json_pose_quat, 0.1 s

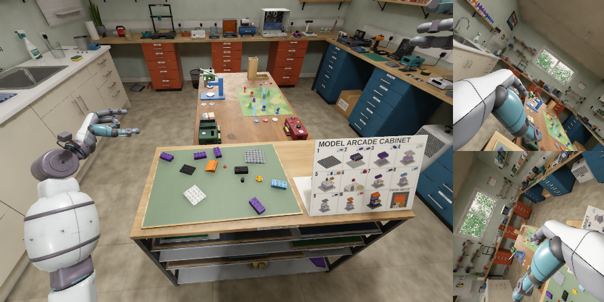R 520 -416 616, 72 69 -12, 61 -70 -38, 119, tips 21 -14 152, 30 130 154, 6 130 155. L 722 317 295, 58 -77 -25, -81 -54 -23, 63, tips 22 0 154, 21 -112 155, 8 -55 93. Camera 139 -5 671, 73 -5 -69, -7 -100 0
{"right": {"position": [0.520, -0.416, 0.616], "rotation": [0.363, -0.735, -0.139, -0.556], "gripper": 0.119, "thumb": [0.021, -0.014, 0.152], "index": [0.030, 0.130, 0.154], "middle": [0.006, 0.130, 0.155]}, "left": {"position": [0.722, 0.317, 0.295], "rotation": [0.205, 0.662, -0.435, 0.575], "gripper": 0.063, "thumb": [0.022, 0.000, 0.154], "index": [0.021, -0.112, 0.155], "middle": [0.008, -0.055, 0.093]}}

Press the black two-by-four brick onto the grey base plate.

{"right": {"position": [0.520, -0.417, 0.615]}, "left": {"position": [0.737, 0.269, 0.270], "rotation": [0.204, 0.681, -0.455, 0.536], "gripper": 0.053, "thumb": [0.022, -0.009, 0.154], "index": [0.021, -0.107, 0.155]}}
